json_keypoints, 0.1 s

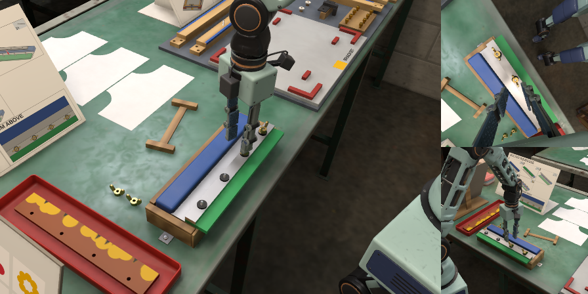R 434 113 939, 0 0 -100, -100 4 0, 36. Base. Camera 12 571 1520, 51 -49 -70, -65 -75 5
{"arm": {"points": [434.5, 112.3, 1059.3, 462.2, 111.8, 939.2, 406.1, 113.8, 939.3]}, "base": [0.0, 0.0, 0.000]}

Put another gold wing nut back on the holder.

{"arm": {"points": [454.6, 153.0, 1062.4, 480.1, 164.2, 942.4, 428.2, 142.7, 942.5]}, "base": [0.0, 0.1, 0.000]}
